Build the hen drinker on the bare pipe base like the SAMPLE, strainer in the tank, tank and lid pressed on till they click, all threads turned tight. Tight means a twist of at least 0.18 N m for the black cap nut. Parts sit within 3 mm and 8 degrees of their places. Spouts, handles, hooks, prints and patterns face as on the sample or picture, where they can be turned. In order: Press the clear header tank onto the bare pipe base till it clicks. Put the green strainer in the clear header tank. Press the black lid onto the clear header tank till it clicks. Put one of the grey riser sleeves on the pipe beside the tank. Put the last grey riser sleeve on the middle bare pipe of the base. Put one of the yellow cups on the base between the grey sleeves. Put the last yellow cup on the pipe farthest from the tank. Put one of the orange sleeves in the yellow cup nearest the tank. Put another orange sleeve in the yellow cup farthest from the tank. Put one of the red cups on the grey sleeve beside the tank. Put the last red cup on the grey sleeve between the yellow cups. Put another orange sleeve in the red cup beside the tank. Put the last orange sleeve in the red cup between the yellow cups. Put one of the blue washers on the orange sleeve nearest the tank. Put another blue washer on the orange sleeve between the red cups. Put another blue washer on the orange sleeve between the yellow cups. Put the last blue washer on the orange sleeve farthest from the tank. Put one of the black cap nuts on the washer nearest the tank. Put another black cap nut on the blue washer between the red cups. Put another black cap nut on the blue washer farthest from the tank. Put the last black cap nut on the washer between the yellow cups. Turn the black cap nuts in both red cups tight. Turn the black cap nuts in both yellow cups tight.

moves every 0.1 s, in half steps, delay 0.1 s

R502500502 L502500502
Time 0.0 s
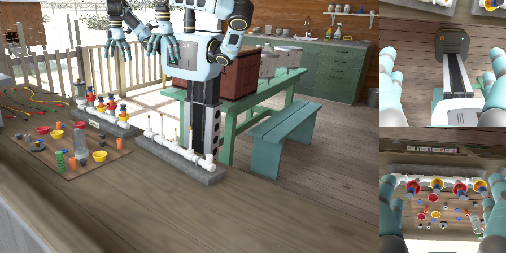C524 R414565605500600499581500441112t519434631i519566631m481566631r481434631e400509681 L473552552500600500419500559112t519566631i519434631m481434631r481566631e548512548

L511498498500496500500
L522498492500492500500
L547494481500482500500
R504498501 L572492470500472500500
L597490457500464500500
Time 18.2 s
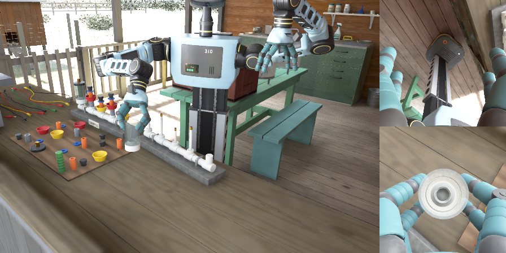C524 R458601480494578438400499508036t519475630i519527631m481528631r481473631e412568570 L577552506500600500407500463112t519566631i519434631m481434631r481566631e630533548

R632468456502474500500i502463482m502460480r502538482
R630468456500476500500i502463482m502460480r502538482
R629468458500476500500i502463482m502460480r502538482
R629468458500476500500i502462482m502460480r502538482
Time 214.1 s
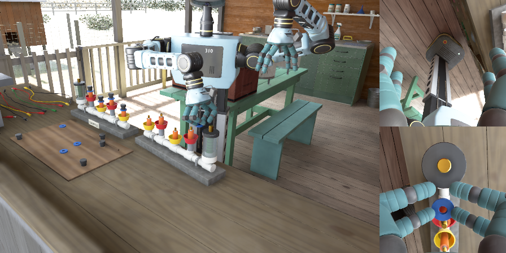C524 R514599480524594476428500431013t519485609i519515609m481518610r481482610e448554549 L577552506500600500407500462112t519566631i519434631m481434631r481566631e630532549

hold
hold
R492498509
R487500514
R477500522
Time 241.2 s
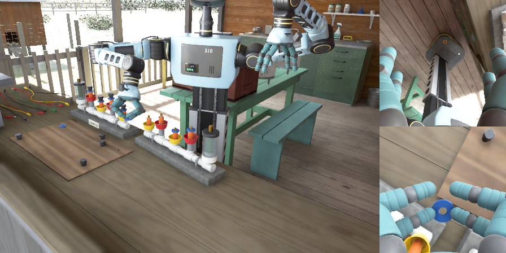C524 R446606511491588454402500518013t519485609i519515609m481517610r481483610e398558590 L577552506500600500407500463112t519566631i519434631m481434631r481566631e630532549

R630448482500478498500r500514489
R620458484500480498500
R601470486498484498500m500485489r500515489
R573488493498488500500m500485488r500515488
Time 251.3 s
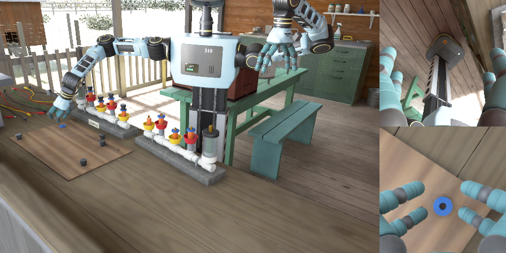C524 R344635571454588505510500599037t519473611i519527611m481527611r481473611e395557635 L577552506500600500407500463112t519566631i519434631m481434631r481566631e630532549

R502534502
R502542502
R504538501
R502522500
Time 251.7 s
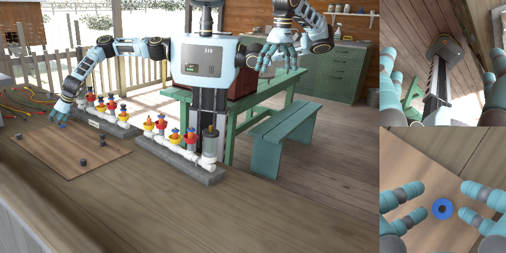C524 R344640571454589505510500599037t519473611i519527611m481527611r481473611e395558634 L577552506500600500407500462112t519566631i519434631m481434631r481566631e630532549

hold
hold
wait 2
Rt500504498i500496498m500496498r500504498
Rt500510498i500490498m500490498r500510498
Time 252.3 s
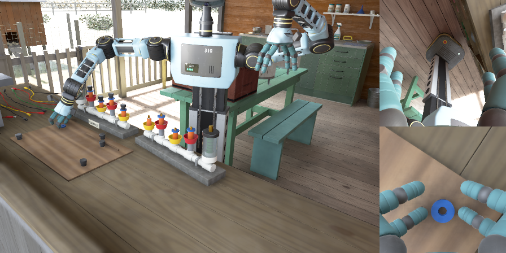C524 R345642571454588505510500599037t519473611i519527611m481527611r481473611e395558633 L577552506500600500407500463112t519566631i519434631m481434631r481566631e630532549

Rr500510498
Ri500494499m500494499r500506499
Rt500501499i500499499m500499499r500501499
Rt500502499i500496498m500496498r500503498
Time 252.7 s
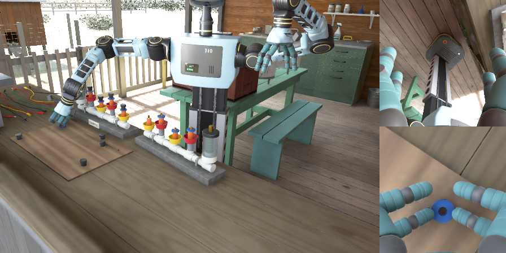C524 R345642571454589505510500599020t519483609i519518610m481519610r481482609e395558633 L577552506500600500407500462112t519566631i519434631m481434631r481566631e630532549

Rt500502500i500497500m500497500r500503500
Rt500502500i500497499m500497499r500503499
Rt500502498i500496497m500495497r500505497
R502500502t500503497i500495496m500493495r500507495
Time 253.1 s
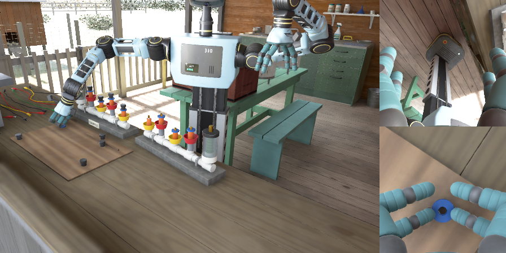C524 R345642571454589505510500599013t519485608i519514607m481517609r481483609e395558633 L577552506500600500407500463112t519566631i519434631m481434631r481566631e630532549

Ri500496497r500507496
R502498502
R502496502i500499500
R502490502t500500501
R502484500
R502476500
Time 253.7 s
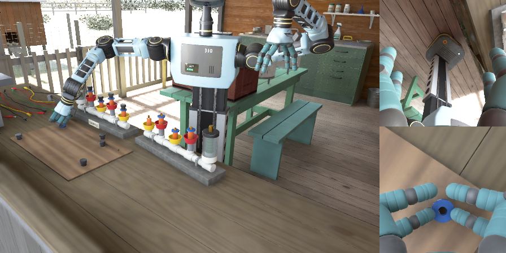C524 R345642571454589504510500599007t519487606i519511605m481517609r481482609e395558633 L577552506500600500407500463112t519566631i519434631m481434631r481566631e630532549

R502468500t500498503i500504504m500497500r500503500
R500464502t500498502
R502466502m500496500r500504500
R502476502i500502501r500504499
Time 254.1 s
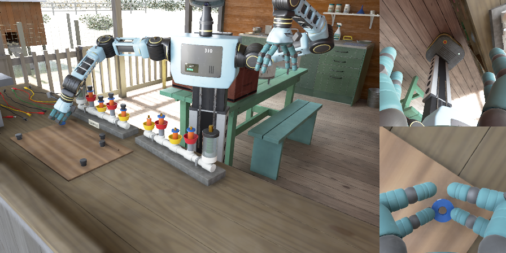C524 R345637571454589504510500599012t519486609i519514609m481517610r481483610e395557635 L577552506500600500407500462112t519566631i519434631m481434631r481566631e630532549

Rr500505498
Rm500495498
Rm500495497r500506497
Rr500506496
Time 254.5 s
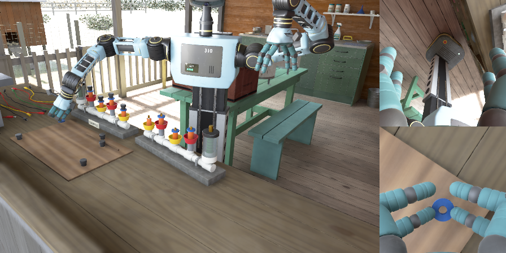C524 R345635571454588504510500599014t519485609i519515609m481517611r481483611e395557636 L577552506500600500407500462112t519566631i519434631m481434631r481566631e630532549

Rm500494496
R502498500r500507496
R507496495500494500500m500493495r500507495
R517492487500488500500
R532488474500478500500m500492494
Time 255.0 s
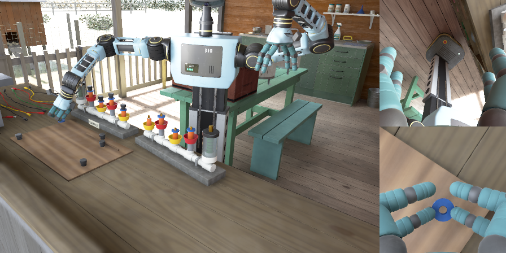C524 R345635571454588504510500600014t519485609i519515609m481517611r481483611e395557636 L577552506500600500407500463112t519566631i519434631m481434631r481566631e630532549

R545482462500468500500r500508495
R559478453500458500500m500491494r500508494
R569476445500452500500m500491494r500509494
R575474442500448500500
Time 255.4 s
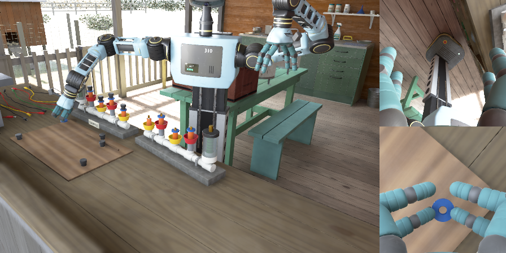C524 R351633566453588498495500600014t519485609i519515609m481517610r481483610e396556636 L577552506500600500407500462112t519566631i519434631m481434631r481566631e630532549

R578474441500448500500m500490493r500510493
R579474443500446500500
R581474443498448498500
R585476446498448498500m500489492
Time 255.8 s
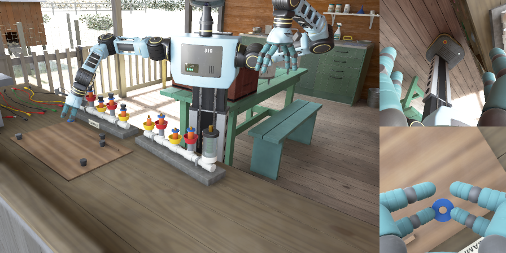C524 R364628555456588483463499593014t519485609i519515609m481517610r481483610e396555637 L577552506500600500407500463112t519566631i519434631m481434631r481566631e630532549

R586476449498448498500r500511492
R586474451500448500500
R588474451500448500500m500488491r500512491
R589474453500448500500
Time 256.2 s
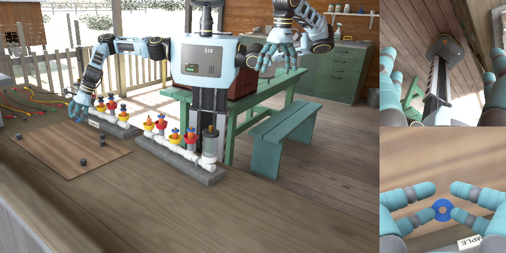C524 R376625548462588473442500581014t519485609i519515609m481517610r481483610e396555637 L577552506500600500407500463112t519566631i519434631m481434631r481566631e630532549

R591476456498448498500
R592476460498448498500m500487491r500513491
R592476460498448498500m500487490r500513490
R594476462500448500500r500514490
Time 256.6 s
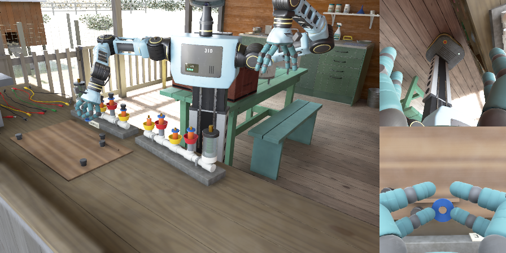C524 R393620539473588462419500559014t519485609i519515609m481517610r481483610e395556634 L577552506500600500407500463112t519566631i519434631m481434631r481566631e630532549

R595476465500448500500m500486490
R594476469500448500500m500486489r500514489
R598476471500448498500r500515489
R598474473498448498500m500485489
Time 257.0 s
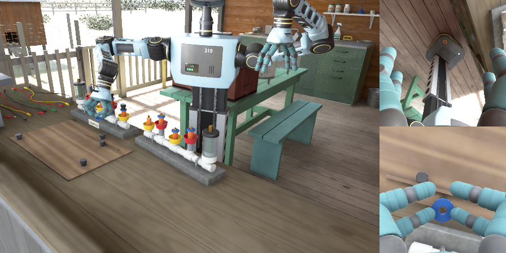C524 R408617533484588456406499534014t519485609i519515609m481517610r481483610e394558630 L577552506500600500407500463112t519566631i519434631m481434631r481566631e630532549

R599474476498448498500m500485488r500515488
R599474478498448498500r500516488
R598474480500448500500e495504456 Le500500500
R599476484500448500500m500484487r500516487
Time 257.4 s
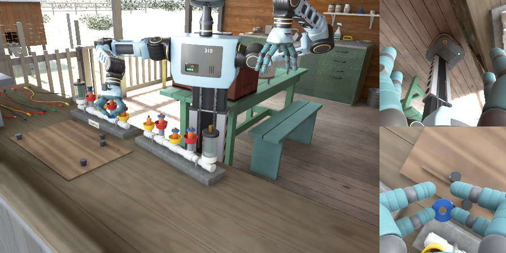C524 R422613530496588453400500509014t519485609i519515609m481517610r481483610e393559626 L577552506500600500407500463112t519566631i519434631m481434631r481566631e630532549

R599476486500448500500r500517487
R600476490500448498500
R600474492500448498500m500483486r500517486
R601476495500448498500
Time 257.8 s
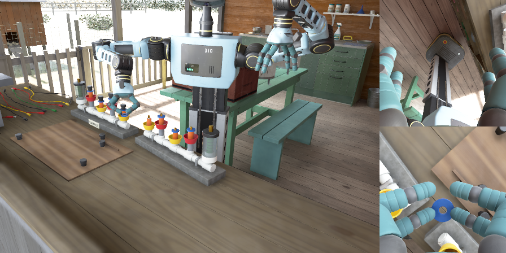C524 R440609527510589455403500477014t519485609i519515609m481517610r481483610e393560616 L577552506500600500407500463112t519566631i519434631m481434631r481566631e630532549

R601476495498446498500r500518486
R601480497498446498500r500518485
R600482500498446498500m500482485
R589490502500452500500r500519485
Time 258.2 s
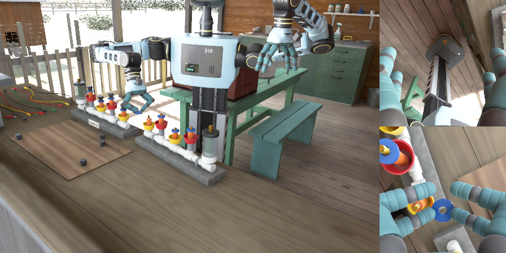C524 R454606526522588459411500454014t519485609i519515609m481517610r481483610e393561608 L577552506500600500407500463112t519566631i519434631m481434631r481566631e630532549

R574498505500460500500r500519484
R552506505500470500500m500481484
R534512505500480498500
Rr500520483
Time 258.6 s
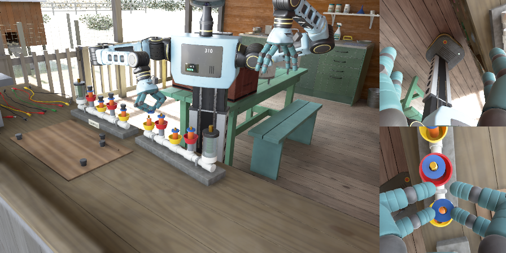C524 R467605526530589465425500434014t519485609i519515609m481517610r481483610e395563599 L577552506500600500407500463112t519566631i519434631m481434631r481566631e630532549

Rm500481483
R502502502m500480483r500520482
hold
Rm500480482r500521482
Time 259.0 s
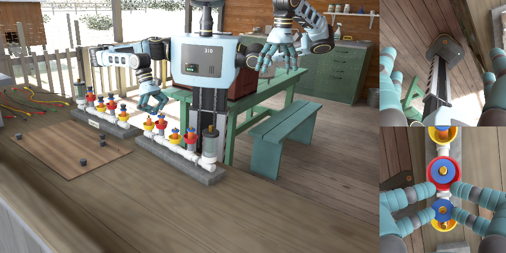C524 R469607527533588467428500431014t519485609i519515609m481517610r481483610e395563598 L577552506500600500407500463112t519566631i519434631m481434631r481566631e630532549

Rr500521481
Rm500479481
hold
R497500504r500522480
Rm500479480
hold
Rm500478480r500522479
Rm500478479r500523479
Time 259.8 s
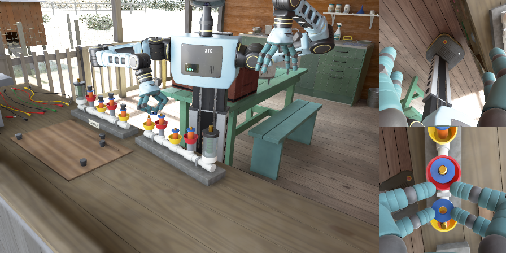C524 R469607527533588467428500431014t519485609i519515609m481517610r481483610e395563598 L577552506500600500407500463112t519566631i519434631m481434631r481566631e630532549

Rr500523478
hold
Rm500477478
R494500507r500524477
R489500514
R479502522m500477477
R473504529
R473506531m500476477r500524476
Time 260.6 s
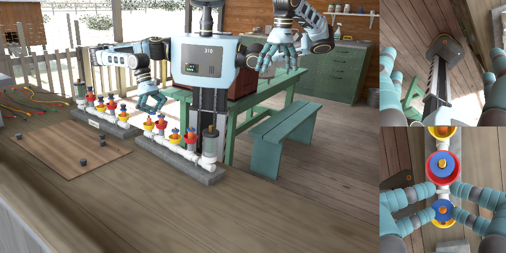C524 R467607529533588466428500431014t519485609i519515609m481517610r481483610e395563601 L577552506500600500407500462112t519566631i519434631m481434631r481566631e630532549

R476510526
R484512519
R492516511
R497518505m500476476
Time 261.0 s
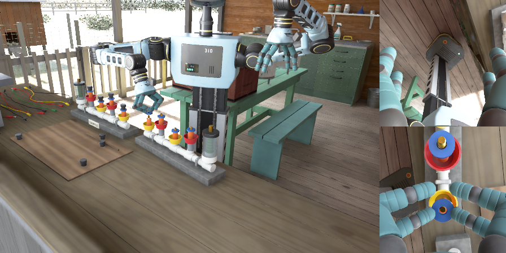C524 R463609532533588466428500431014t519485609i519515609m481517610r481483610e393563608 L577552506500600500407500462112t519566631i519434631m481434631r481566631e630532549

R499520504
R500522502
R500520502
R500516502
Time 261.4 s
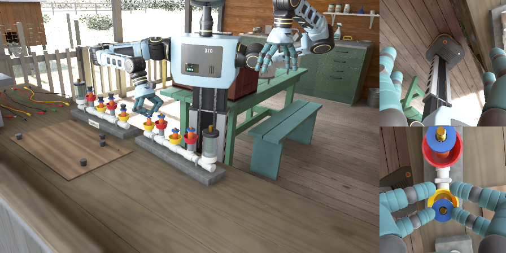C524 R463612532533588467428501431014t519485609i519515609m481517610r481483610e393563608 L577552506500600500407500462112t519566631i519434631m481434631r481566631e630532549

R500512502
R500508502
hold
hold
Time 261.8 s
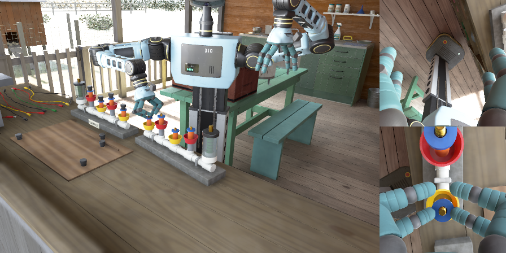C524 R463614532533588467428500431014t519485609i519515609m481517610r481483610e394564608 L577552506500600500407500463112t519566631i519434631m481434631r481566631e630532549

hold
Rt500494500i500506500m500480479r500520479
Rt500488502i500512502m500485484r500515484
Rm500486485r500514485
Rm500488487r500513487
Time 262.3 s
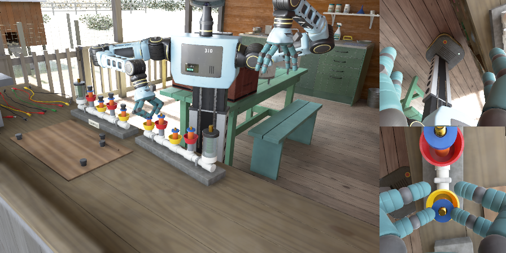C524 R463614532533588467428500431028t519477610i519522610m481517609r481482609e394564608 L577552506500600500407500463112t519566631i519434631m481434631r481566631e630532549

Rm500489489r500512489
Rm500490491r500510490
Rm500492492r500509491
Rm500493494r500508493
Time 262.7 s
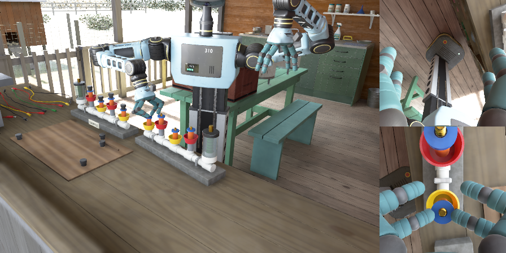C524 R463614532533588467428500431037t519473611i519527611m481517607r481482607e394564608 L577552506500600500407500462112t519566631i519434631m481434631r481566631e630532549

Rm500494495r500506494
Rm500496497r500505496
Rm500497498r500503497
Rm500499499r500502499
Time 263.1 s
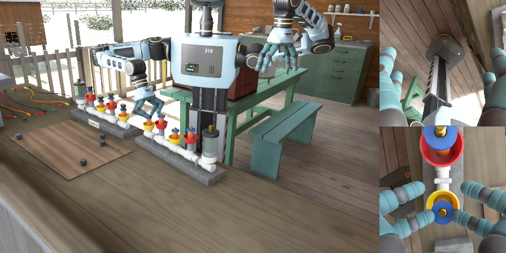C524 R463614532533588467428500431037t519473611i519527611m481518606r481482606e394564608 L577552506500600500407500462112t519566631i519434631m481434631r481566631e630532549

Rm500501501r500500501
Rm500502502r500499502
Rm500504503r500497503
Rm500507504r500493504
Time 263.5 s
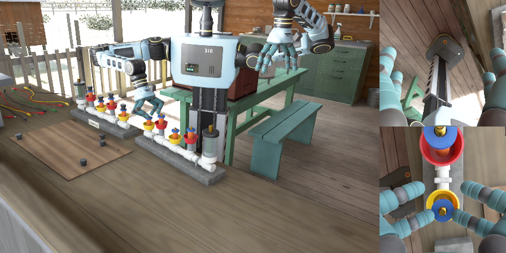C524 R463614532533588467428500431037t519473611i519527611m481519607r481482607e394564608 L577552506500600500407500463112t519566631i519434631m481434631r481566631e630532549

Rm500507503r500492503
hold
Rm500503501r500496501
Rm500502501r500498501
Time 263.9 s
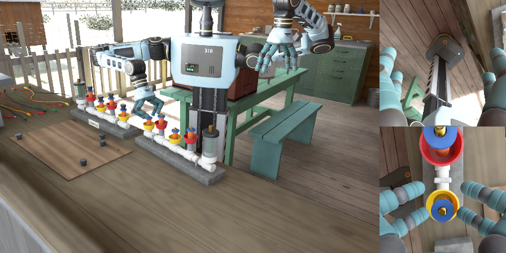C524 R463614532533588467428500431037t519473611i519527611m481526610r481474610e394564608 L577552506500600500407500463112t519566631i519434631m481434631r481566631e630532549

R502498502
R502486502
R500472502e498484498
R500468502
R500474502
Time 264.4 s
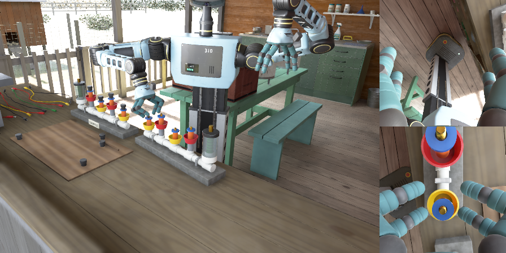C524 R463612532533588467428500431037t519473611i519527611m481527611r481473611e393563608 L577552506500600500407500462112t519566631i519434631m481434631r481566631e630532549

R500484502
hold
hold
hold
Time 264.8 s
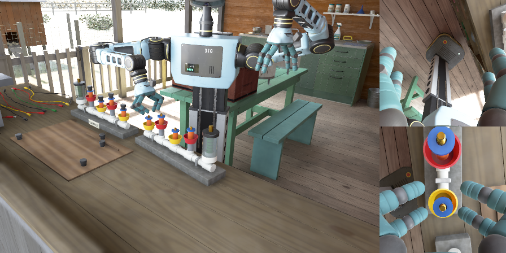C524 R463609532533588467428500431037t519473611i519527611m481527611r481473611e393562608 L577552506500600500407500463112t519566631i519434631m481434631r481566631e630532549

hold
Rt500498503i500502503m500502503r500498503
Rt500489511i500510511m500510511r500490511
Rt500477518i500524518m500524518r500476518
Rt500469517i500533517m500533517r500467517
Rt500475509i500529510m500529510r500471510
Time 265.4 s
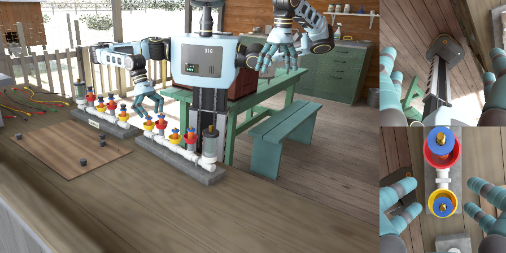C524 R463609532533588467428500431068t519457626i519541625m481541625r481459625e393562608 L577552506500600500407500463112t519566631i519434631m481434631r481566631e630532549

Rt500486503i500519503m500519503r500481503
Rt500492500
hold
hold
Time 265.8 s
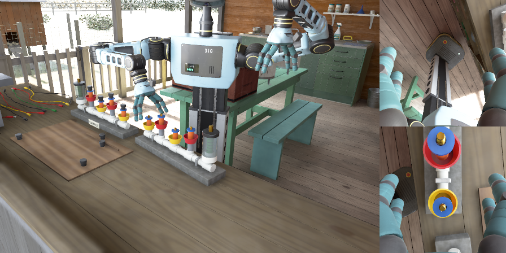C524 R463609532533588467428500431112t519435631i519566631m481565631r481434631e393562608 L577552506500600500407500462112t519566631i519434631m481434631r481566631e630532549

R500488502498506500500t500512500i500487500m500488500r500513500
R495476497496512499500t500512500
R479462485496524497500t500511499i500488500m500488500r500512500
R461460471495534497500t500510500i500489500m500489500r500511500
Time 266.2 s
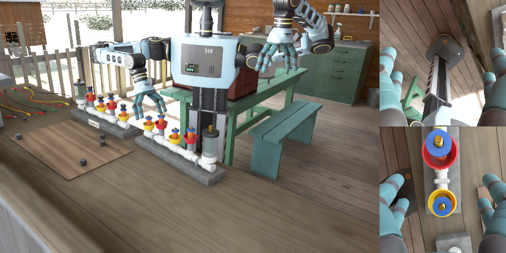C524 R462607532532588464425500434094t519445632i519555631m481556631r481445631e393561608 L577552506500600500407500462112t519566631i519434631m481434631r481566631e630532549

R440472453495542497500t500511500i500488500m500489500r500512500
R423490437493548496500t500512500i500488500m500489500r500512500
R414512431491550496500t500511500i500489500m500489500r500511500
R411526428491552496500t500502500i500496500m500496500r500503500
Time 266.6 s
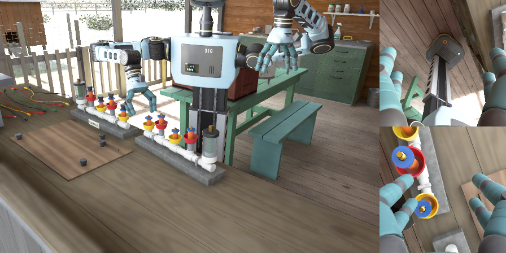C524 R453603524525586456412500452069t519458631i519543631m481544631r481457631e393560609 L577552506500600500407500462112t519566631i519434631m481434631r481566631e630532549

R410536430490554498500t500505499i500490499m500490499r500510499
R412540431490554498500t500501500i500499500m500499500r500501500
R412542431490554500500t500505500i500494500m500494500r500506500
R412544433489552502500t500501500i500501500m500500501r500499500
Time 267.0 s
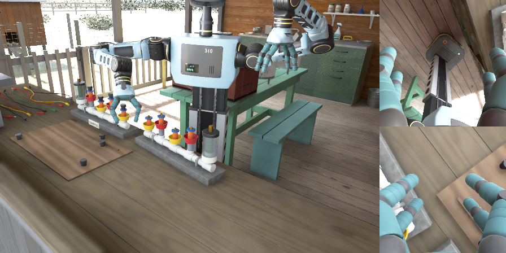C524 R437609510511583446402501482057t519463631i519536631m481537631r481463631e393563607 L577552506500600500407500463112t519566631i519434631m481434631r481566631e630532549

R412544433489552502500m500499500
R414546433489554502500t500499500m500501500
R414546433489554502500
R416546433489554504500e518524444
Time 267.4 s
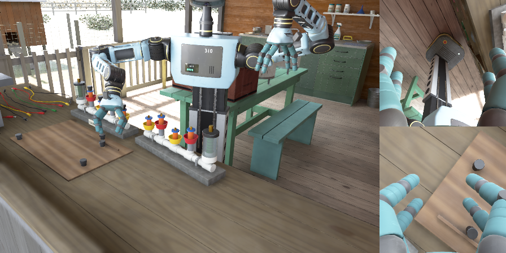C524 R425615500496581441400501507057t519463631i519537631m481537631r481463631e394565603 L577552506500600500407500463112t519566631i519434631m481434631r481566631e630532549

R416544433489554504500e520522441
R420544434491552506500
R426538442491546504500
R439534450493540505500
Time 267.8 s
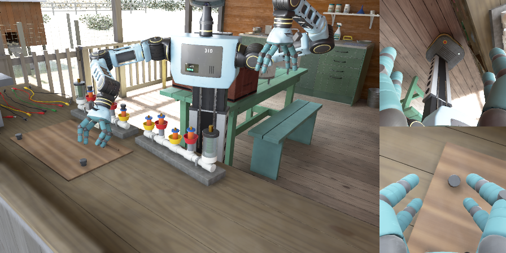C524 R411622489478578441406500535058t519463631i519537631m481537631r481463631e397569595 L577552506500600500407500463112t519566631i519434631m481434631r481566631e630532549

R454526464493530505500
R468518475495522503500
R482510488
R491504496
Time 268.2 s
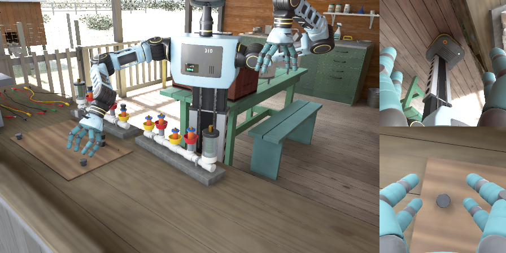C524 R404626483468576443413500550058t519463631i519537631m481537631r481463631e401572588 L577552506500600500407500463112t519566631i519434631m481434631r481566631e630532549

R496500499500502502500
hold
hold
hold
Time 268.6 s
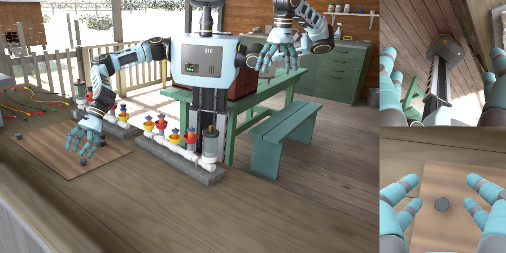C524 R403627482466576444414500551058t519463631i519537631m481537631r481463631e401573587 L577552506500600500407500462112t519566631i519434631m481434631r481566631e630532549

R502520502t500512500i500488500m500488500r500512500
R504540503
R504550503t500512500i500488500m500488500r500512500
R502544502t500511500i500488500m500487500r500512500
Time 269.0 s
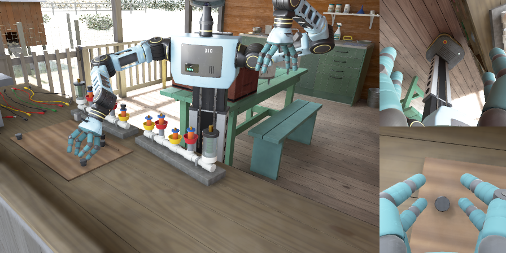C524 R403630482466576444414500551039t519473631i519528631m481528632r481472631e402574587 L577552506500600500407500462112t519566631i519434631m481434631r481566631e630532549

R502528502t500503499i500496499m500495499r500504499
R502514502t500507498i500490497m500489497r500510497
Rt500502499i500498499m500497499r500502499
Rt500506499i500493499m500492498r500507499
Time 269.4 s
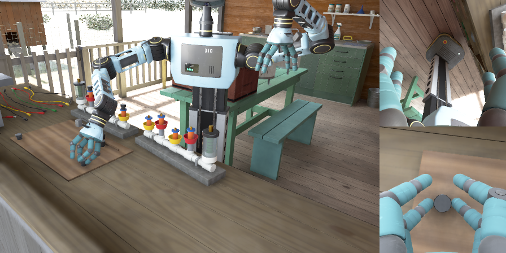C524 R403635482466576444414500551022t519481630i519519630m481519630r481480630e403576586 L577552506500600500407500463112t519566631i519434631m481434631r481566631e630532549

Rt500507498i500490497m500487496r500512497
R500498502t500509497i500487496m500484494r500516495
R500492502t500506498
R500482502
